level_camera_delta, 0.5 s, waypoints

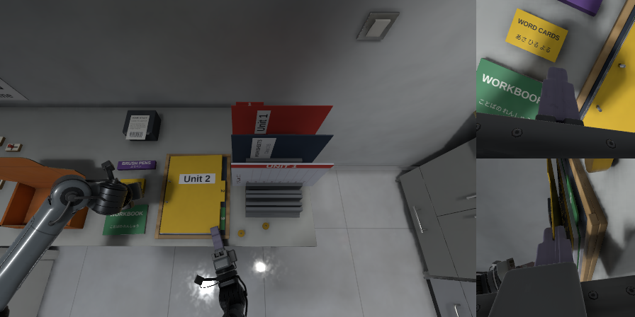R -80 810 90, -30 3 95, 8 100 0, 1. L -353 738 211, -16 92 35, 96 7 26, 0. Base. Head 0 66. Camera 844, 0 91 41, 100 0 0

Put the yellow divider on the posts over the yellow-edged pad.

R500500499500500499507 L500500500500500500501 B500500500
